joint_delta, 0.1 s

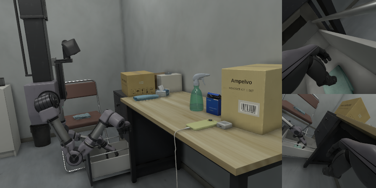R joints 16 7 124 58 -101 -35, 471 -133 567, 12 29 -95, 35 88 31, 36, tips 15 22 124, 23 72 125, 5 72 125, -13 73 122, -34 73 109. L joints -8 9 78 18 -34 -13, 405 322 175, 1 -1 -100, -99 10 -1, 53, tips 15 -13 124, 24 -80 125, 5 -81 125, -14 -81 121, -35 -81 109. Torso joints 28. Base. Camera 320 -1492 1108, 21 96 -19, 97 -22 -6

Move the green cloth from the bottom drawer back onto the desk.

R500499500499500500500t500500500i500499499m500501500r500500500l500501500 L500544453627540385492t501495500i500503500m500502500r500502500l501502500 B500500500
